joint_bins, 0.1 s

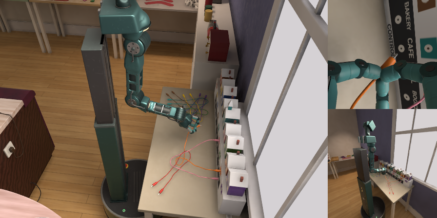R joints 19 -12 96 36 -85 8, 418 4 116, 72 12 -69, 53 -73 43, 1, tips 0 -10 136, 5 3 133, -9 5 137. Torso joints 843. Base. Camera 105 -1119 1309, 7 74 -67, 100 -8 2

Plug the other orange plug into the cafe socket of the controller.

119 137 110 130 149 147 0 128 128 128 128 128 128 128 128 128 128 128 128 128
